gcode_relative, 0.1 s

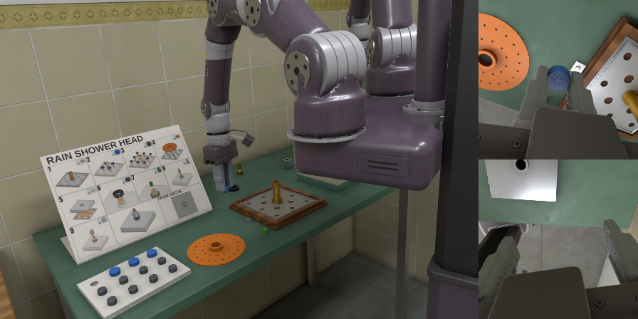R 263 -491 315, 0 0 -100, 0 -100 0, 94. L 449 32 126, 0 1 -100, 5 -100 -1, 24. Base. Camera -211 756 510, 61 -73 -31, -79 -61 -10

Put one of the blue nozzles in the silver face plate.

T2 G91 G1 X-4.9 Y-23.0 Z3.5 A0.0 B0.0 C0.0 S0.0
